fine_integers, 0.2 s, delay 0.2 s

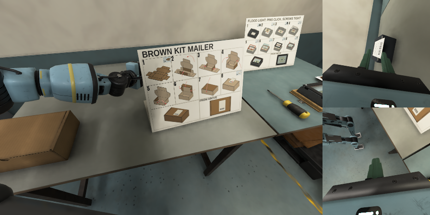R 398 -387 973, 0 40 -92, 100 0 0, 0. L 762 158 907, 92 -34 -19, -21 -2 -98, 30. Base. Head 8 47. Camera 221 11 1218, 68 9 -73, 13 -99 0
39765,-38655,97338,-19985,-19934,-4111,0,76169,15795,90697,-12274,15907,-13991,2970,0,0,0,1334,8170

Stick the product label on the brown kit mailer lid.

39757,-38680,97271,-19981,-19928,-4118,13,77919,13971,88304,-12397,15789,-13891,2970,-15,14,1,1341,8172
